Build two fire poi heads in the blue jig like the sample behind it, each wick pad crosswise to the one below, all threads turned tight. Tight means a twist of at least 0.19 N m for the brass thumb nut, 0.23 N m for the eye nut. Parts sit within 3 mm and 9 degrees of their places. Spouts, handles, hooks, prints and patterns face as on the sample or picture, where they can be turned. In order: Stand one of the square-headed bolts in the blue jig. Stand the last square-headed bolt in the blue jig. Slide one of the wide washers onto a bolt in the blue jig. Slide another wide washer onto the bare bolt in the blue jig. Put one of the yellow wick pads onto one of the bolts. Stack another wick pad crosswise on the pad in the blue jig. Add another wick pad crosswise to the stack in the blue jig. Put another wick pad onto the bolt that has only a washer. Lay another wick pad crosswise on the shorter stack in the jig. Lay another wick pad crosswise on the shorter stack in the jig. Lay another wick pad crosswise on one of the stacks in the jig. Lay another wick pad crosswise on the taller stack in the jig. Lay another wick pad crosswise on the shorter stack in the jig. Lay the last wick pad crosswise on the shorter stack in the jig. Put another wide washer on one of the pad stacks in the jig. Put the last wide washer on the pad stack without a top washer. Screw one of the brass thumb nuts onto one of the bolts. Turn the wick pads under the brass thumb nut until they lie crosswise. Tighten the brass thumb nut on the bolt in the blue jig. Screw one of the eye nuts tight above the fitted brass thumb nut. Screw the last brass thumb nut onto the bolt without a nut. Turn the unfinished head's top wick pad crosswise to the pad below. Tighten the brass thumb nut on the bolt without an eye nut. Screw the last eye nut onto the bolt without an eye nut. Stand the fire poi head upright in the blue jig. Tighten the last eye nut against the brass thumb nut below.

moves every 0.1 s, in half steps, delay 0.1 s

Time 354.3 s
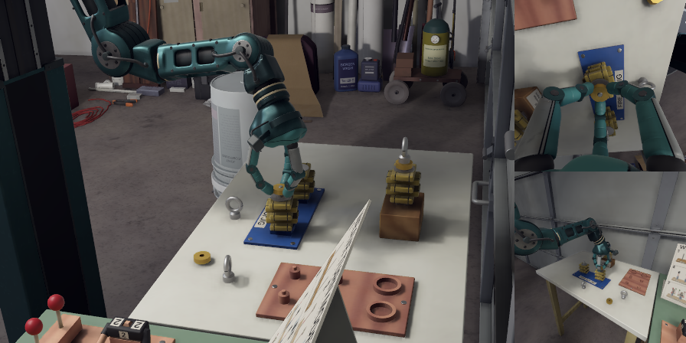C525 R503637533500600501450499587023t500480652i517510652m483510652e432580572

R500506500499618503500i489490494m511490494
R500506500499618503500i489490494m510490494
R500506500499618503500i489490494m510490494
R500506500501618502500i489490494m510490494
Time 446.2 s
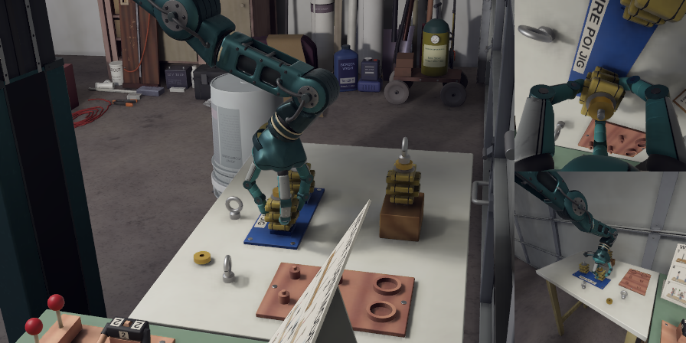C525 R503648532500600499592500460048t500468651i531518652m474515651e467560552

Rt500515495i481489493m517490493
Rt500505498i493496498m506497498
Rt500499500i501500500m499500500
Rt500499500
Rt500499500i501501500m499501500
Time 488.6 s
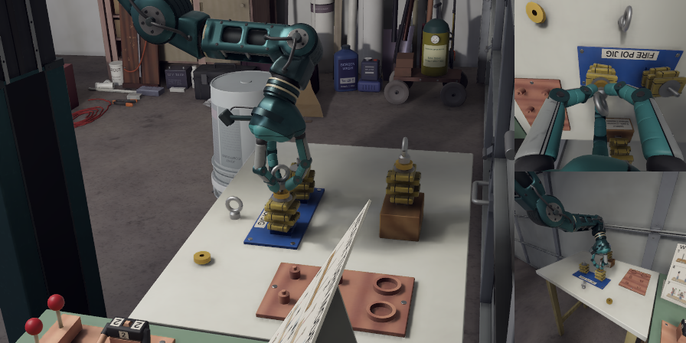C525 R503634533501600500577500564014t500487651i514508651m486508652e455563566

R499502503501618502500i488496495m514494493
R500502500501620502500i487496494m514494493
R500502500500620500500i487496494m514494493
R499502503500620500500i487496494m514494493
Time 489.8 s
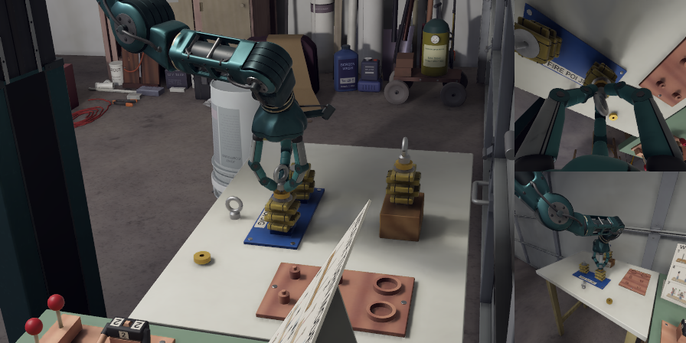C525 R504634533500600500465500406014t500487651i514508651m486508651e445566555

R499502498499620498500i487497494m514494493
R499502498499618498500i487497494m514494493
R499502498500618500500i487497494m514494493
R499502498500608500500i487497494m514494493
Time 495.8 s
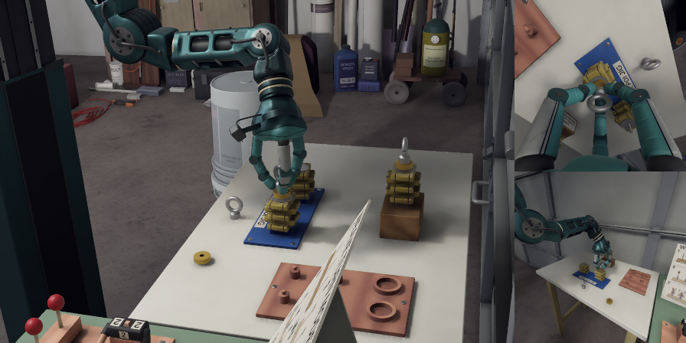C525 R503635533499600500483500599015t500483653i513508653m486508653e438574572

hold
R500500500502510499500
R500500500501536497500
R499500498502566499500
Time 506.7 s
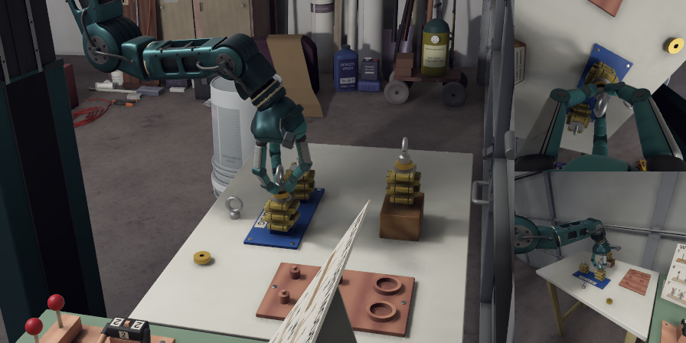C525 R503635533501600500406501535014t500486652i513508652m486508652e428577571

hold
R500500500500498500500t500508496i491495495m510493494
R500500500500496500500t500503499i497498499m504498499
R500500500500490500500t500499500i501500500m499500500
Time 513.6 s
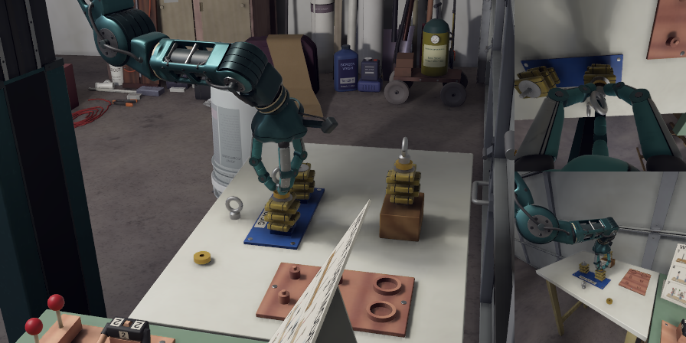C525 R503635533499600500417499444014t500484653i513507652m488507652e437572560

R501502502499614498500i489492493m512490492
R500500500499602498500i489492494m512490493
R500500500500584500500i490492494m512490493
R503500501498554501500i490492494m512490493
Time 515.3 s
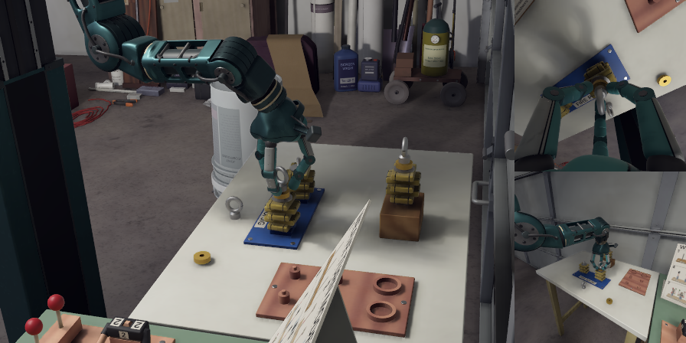C525 R503635533499600500406499465028t500477652i519511652m481511652e432575565

R501498497502386499500
R502498499502386499500
R502500499500386500500
R502500499500384500500
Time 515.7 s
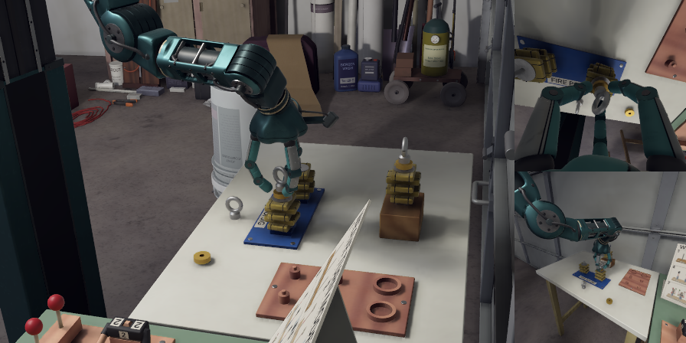C525 R503635533500600499463500407030t500477653i520512652m480512653e444567555

R500500500500386500500
R501498502500386500500
R501498502497386499500
R501498502497386499500
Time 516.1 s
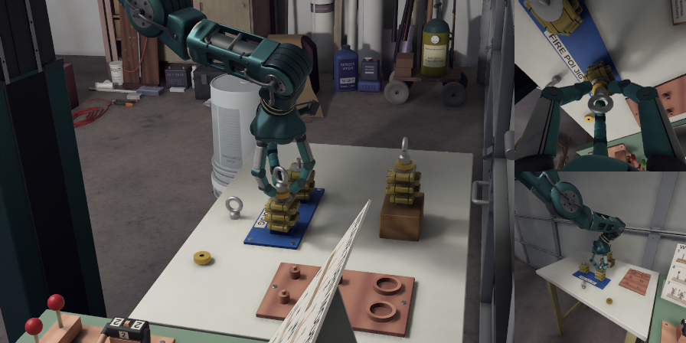C525 R503635533501600499535499406030t500477653i520512652m480512653e455557551

R499500503498386501500
R501498502498386501500
R500500500499386503500
R500500500499386503500
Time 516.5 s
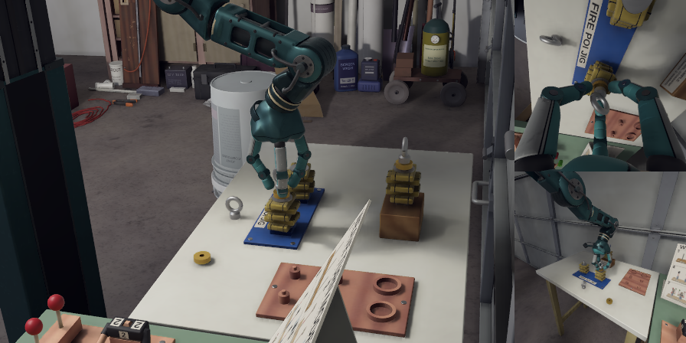C525 R503635533502600499593498463030t500477653i520512652m480512653e465548553

R501500502498386501500
R499500503498386501500
R498500501499386503500
R498500501499386503500
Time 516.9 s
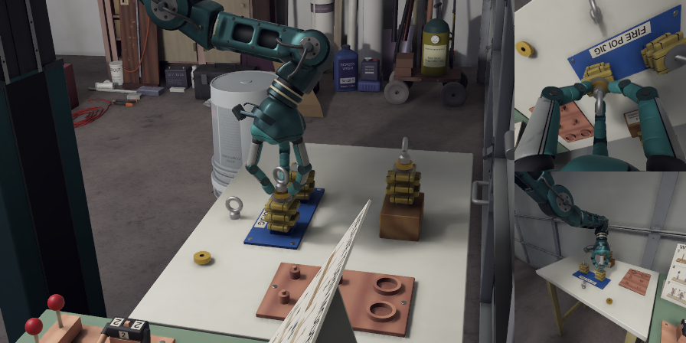C525 R504635533501600500590499544030t500477653i520512652m480512653e461557562

R498500501498386501500
R498500501500386500500
R498500501500386500500
R497500499498396501500
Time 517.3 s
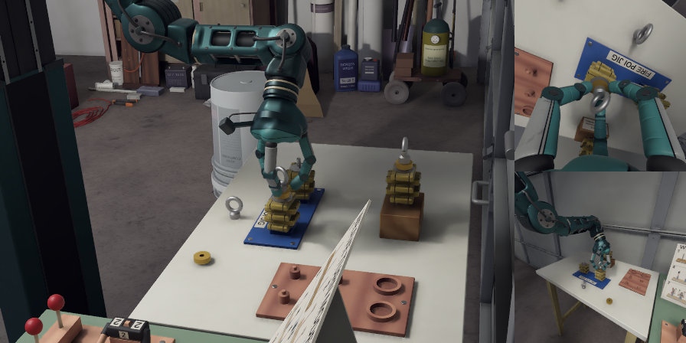C525 R504635533500600501527499596030t500477653i520512652m480512653e448569570

R497500499497414499500
R500500500499442498500
R500502500500472500500
hold
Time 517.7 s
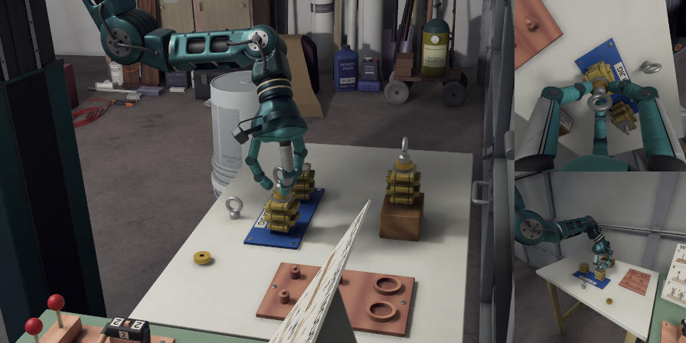C525 R503635533500600500474500596030t500477653i520512652m480512653e437575572

hold
hold
Rt500506500i496498501m505497500
hold
Rt500506500i496497500m505497500
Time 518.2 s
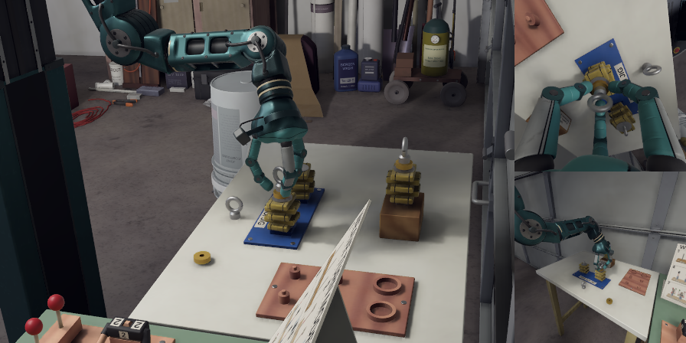C525 R503635533500600500473500596028t500478653i520511653m481511653e436575572

Rt500506499i494497499m505497499
Rt500502500i494497500m505497500
Ri495497500m501499500
Rt500505498i495497497m505497497
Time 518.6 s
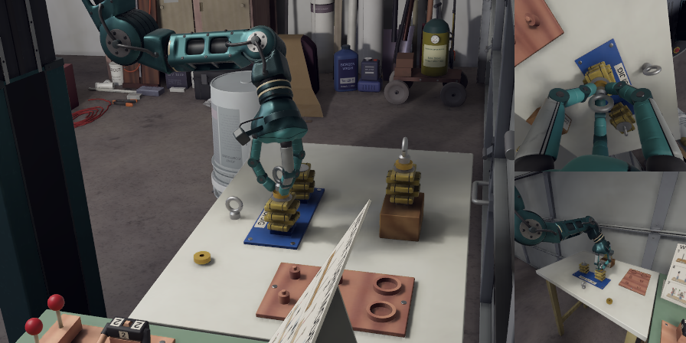C525 R503635533500600500473500596016t500484653i515508654m486508653e436575572

Rt500510496i491495494m510494494
Rt500510495
Ri490494494
R500498500502516499500t500508496
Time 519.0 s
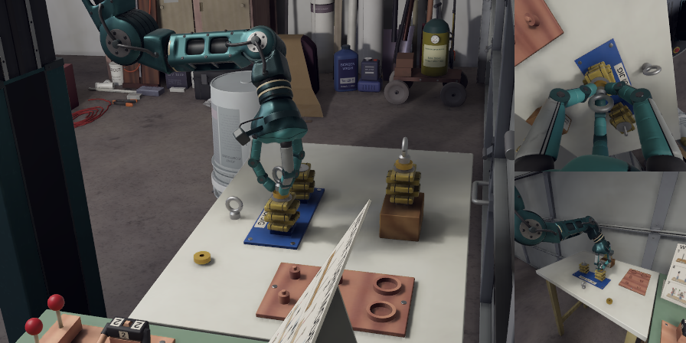C525 R503635533500600500473500596015t500485653i515508653m487508652e436575572

R500498500502544499500
R500500500502574499500
R501500502500600500500i488493493
R501500502500616500500t500509496i487492493m512493494
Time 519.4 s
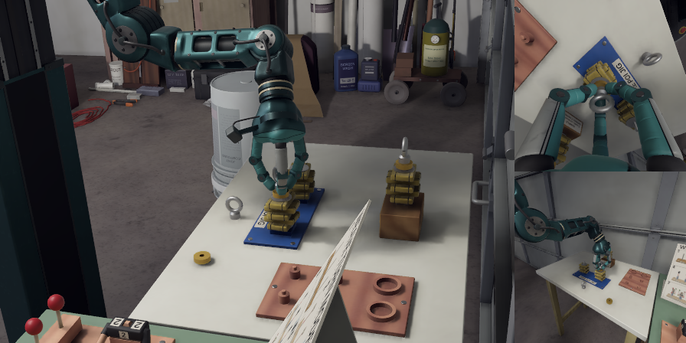C525 R503635533501600501502499600015t500486652i515509653m486508653e441573571

R502500499500620500500i487492493m513493493
R501500497501620502500i486492492
R499500498501620502500t500510495i484491491m514492492
R499500498500620500500
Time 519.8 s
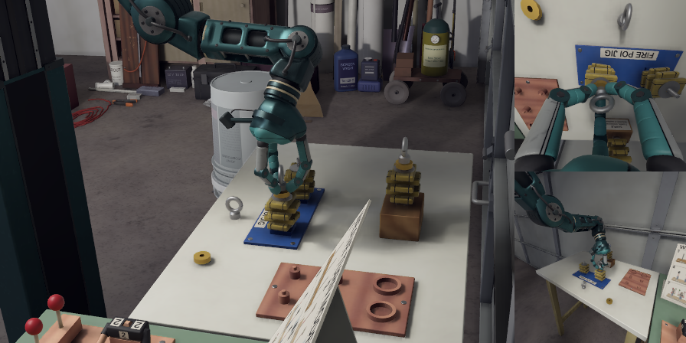C525 R503635533501600501576499565015t500486652i515509653m486508653e455563566

R500500500502620499500i485492492
R500498500502622499500
R499498498502622499500
R499500498502622499500
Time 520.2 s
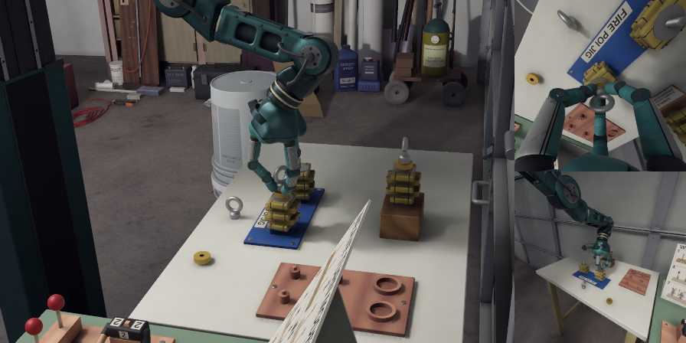C525 R503635533502600500599498483015t500486652i515508653m486508653e465549555

R500500500503620501500
R498500501503620501500
R497500499503620501500
R498500501503620501500
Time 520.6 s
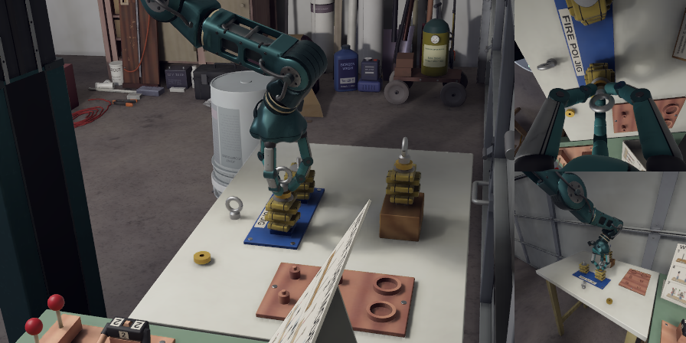C525 R504635533501600499550499413015t500486652i514508653m486508653e459553550

R498500501503622501500
R498500501503622501500
R498500501502620499500
R498500501500620500500
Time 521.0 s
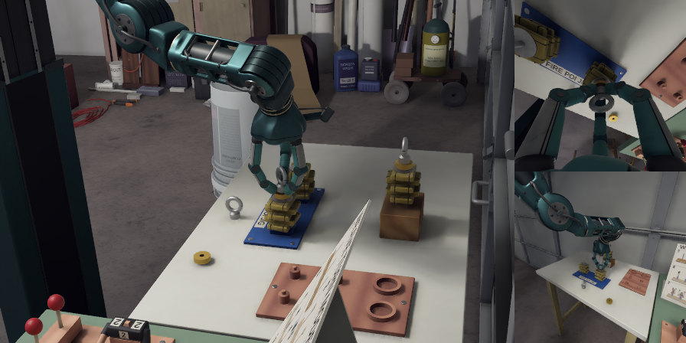C525 R503635533500600500465500406015t500486652i515508653m486508653e444566555

R498500501500622500500
R499500503500620500500
R499500503500618500500
R501500502500608500500
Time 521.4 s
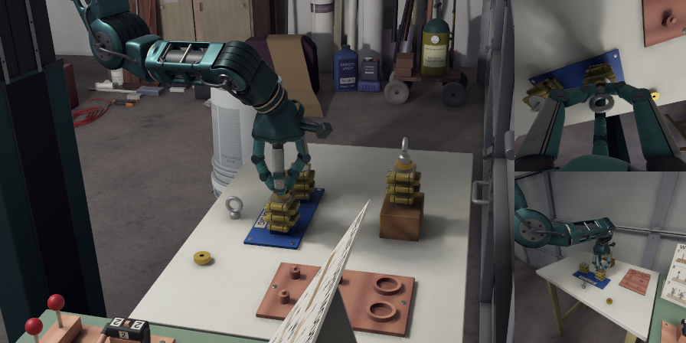C525 R503635533500600500406500466015t500486652i515509653m487508653e432575564

R500500500499592498500
R500500500499564498500
R502500499499532498500
hold
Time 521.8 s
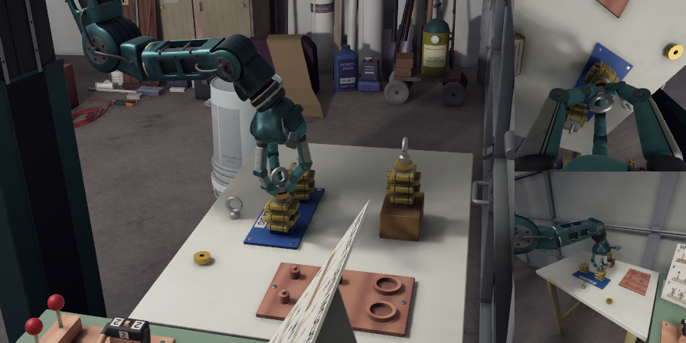C525 R503635533501600501405500530015t500486652i515509653m486508653e428577570

R500500500498502501500
hold
hold
R500500500500500500500t500506497i492495496m508495496
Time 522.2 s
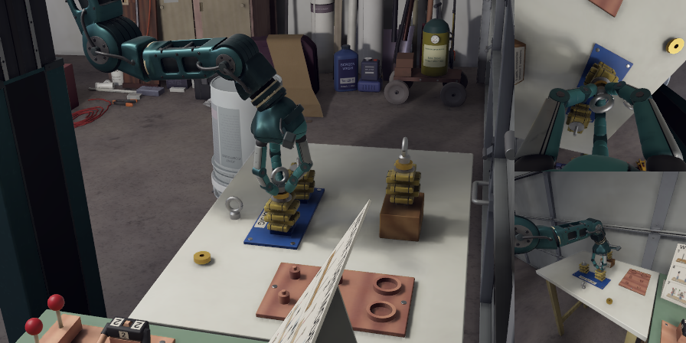C525 R503635533501600500406501534015t500486652i515509653m486508653e428577571

R500500500500498500500t500501500i499500500m501500500
R500500500500490500500t500499500i501500500m499501500
R498500501500478500500t500498500i501501500m498501500
R497500499500448500500t500498500i502501500m498501500
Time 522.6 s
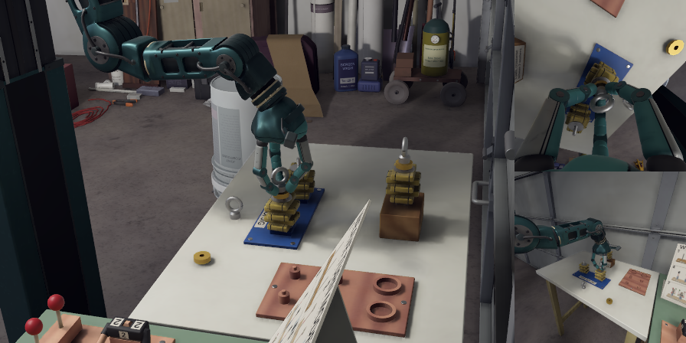C525 R504635533500600500405500531017t500485653i516509653m486508653e429577570

R497500499500416500500t500497500i502501500m497502500
R499500498500396500500t500494500i504503500m495503500
R502500499500390500500t500494500
R504500498502388499500
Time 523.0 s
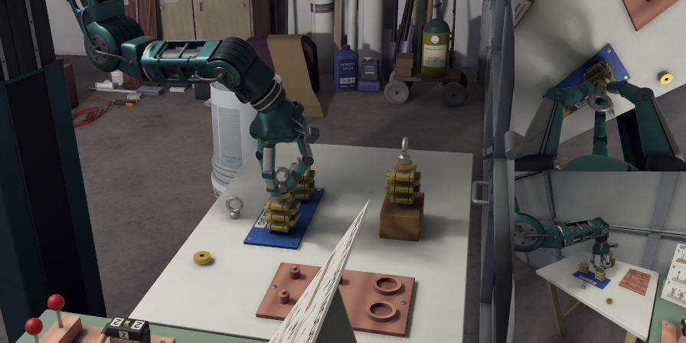C525 R503636533500600500402500478024t500481653i518510653m483510653e431576566

R502500499501388497500t500499500
R502498499499390498500
R502498499500390500500i500500499
R502498499500388500500
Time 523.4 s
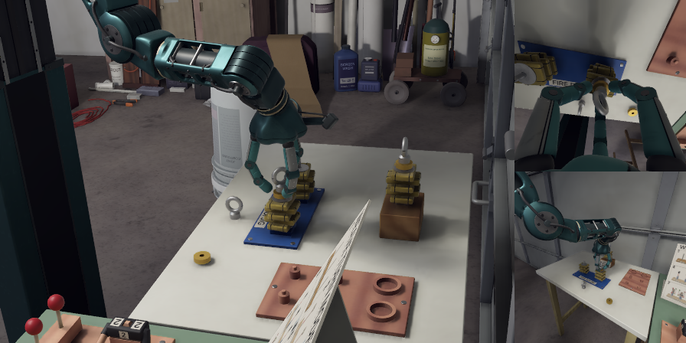C525 R503636533501600500449500414030t500477653i521512653m480512653e441569557

R500500500500390500500
R501500502500406500500
R501498502500426500500
R498498501499456498500
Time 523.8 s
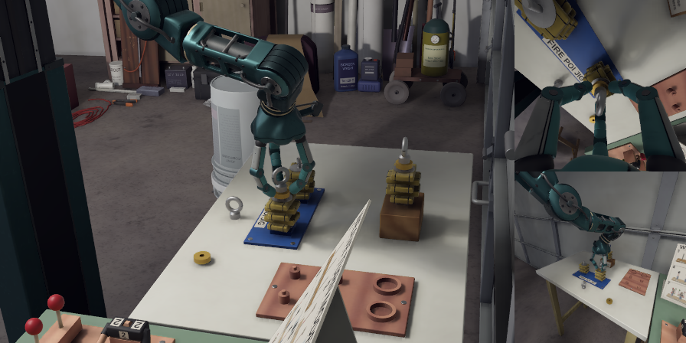C525 R503636533501600500523500403030t500477653i520512652m480512653e454557551

hold
R500500500500498500500
hold
hold
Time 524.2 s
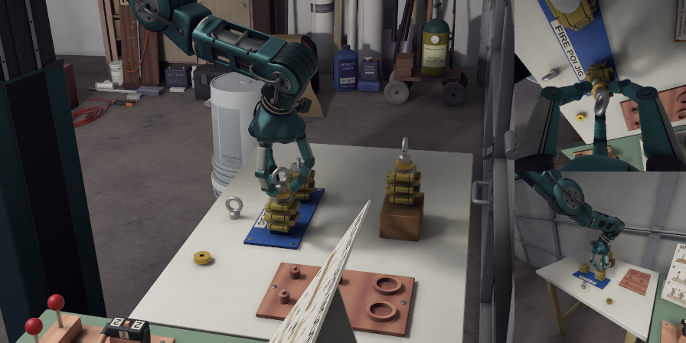C525 R503635533501600500542500409030t500477653i520512652m480512653e457555550

hold
hold
Rt500506500i496498500m505497500
hold
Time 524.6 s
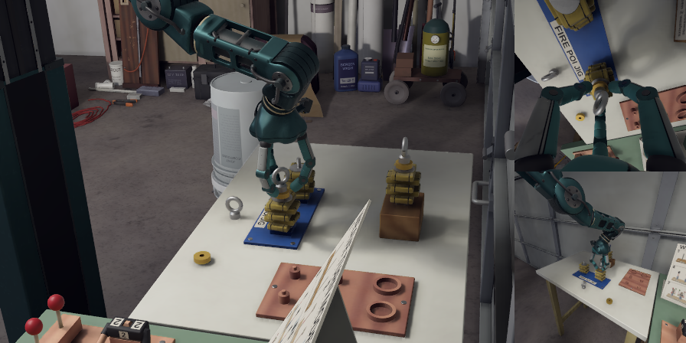C525 R503635533501600500542500409030t500477653i520512652m480512653e458554550

Rt500506500i496498500m505497500
Rt500506499i496498500m506497499
Rt500506500i496498500m505497500
Rt500501500i496498500m501499500
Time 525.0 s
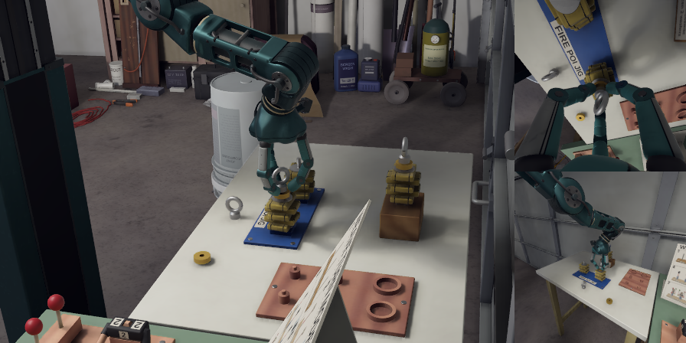C525 R503635533501600500541500409018t500484653i516509652m485509653e458554550

Rt500502499i497499499m504498498
Rt500507496i493496496m509495495
Rt500509495i491495494m512493493
R500500500i491495495
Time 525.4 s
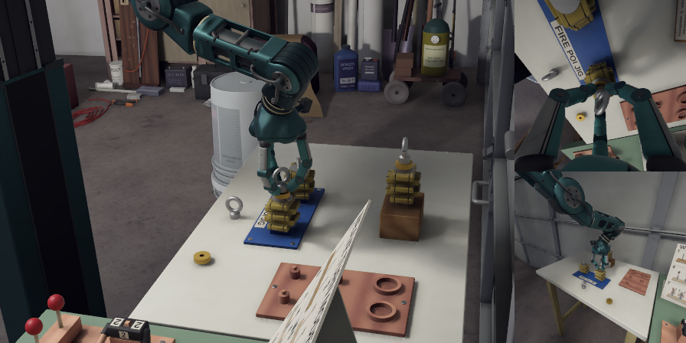C525 R503635533501600500541500409016t500485653i515508653m486508653e458554550

Rt500508496
hold
hold
R499500503498512501500t500510496i488493494m514491492
R499500503499524503500t500517491i480488487m523487485
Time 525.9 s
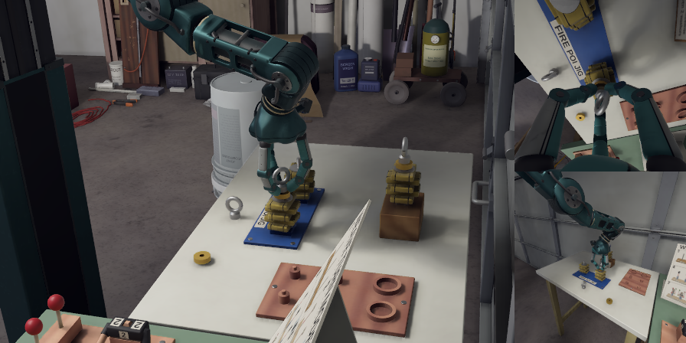C525 R503635533501600500541500409015t500486652i515508652m486508653e457555550

R499500503501536502500t500522487i473485481m529483478
R498502501502542499500t500525484i471483478m533481473
R499500503502540499500t500523486i474486481m532481475
R499500503502532499500t500526483i472484478m535479471
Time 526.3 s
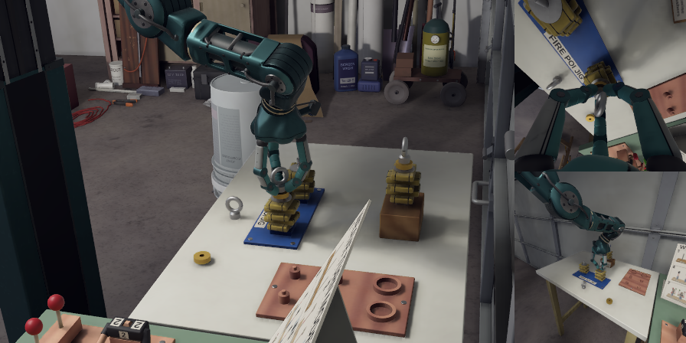C525 R503635533500600499519499402013t500486652i512507651m485508653e454558551

R499502503502518499500t500529480i470483475m538477466
R497502504502508499500t500530479i469483474m540476464
Ri470483474m540476464
Ri470484475m540476464
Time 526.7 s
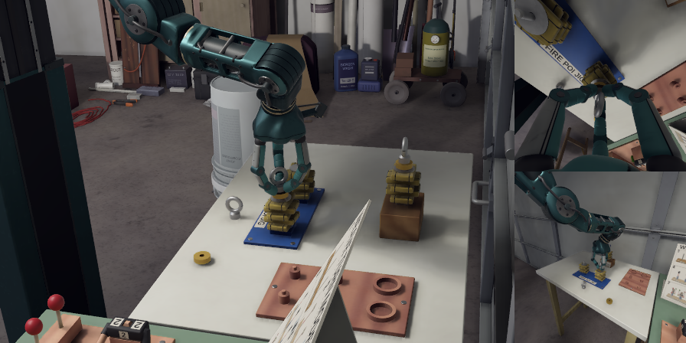C525 R503635533500600498506498400013t500486652i510506650m484509654e451560552

R499502503504504498500t499530479i470484475m540476463
R499502503504510498500t499530479i470484475m540475463
R499502503504518498500t499530479i470484475m540475463
R498502505504522498500t499530479i470484475m540475463
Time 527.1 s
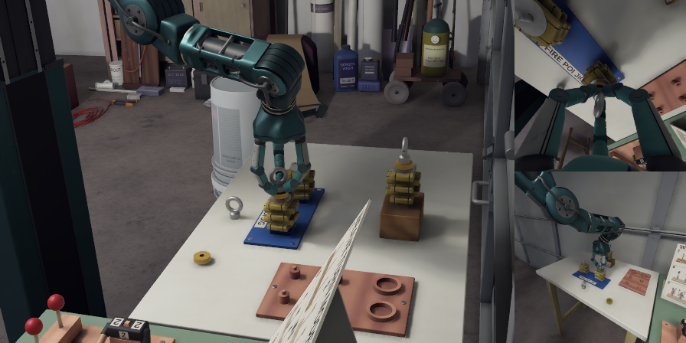C525 R503635533500600498501498400013t500486652i510506650m484509654e451561552

R498502505504522498500t499531479i471485476m539475463
Rt499531479i472485477m540474463
R498502505504508498500t499532478i472486477m539474462
Rt499532478i472486477m539474462
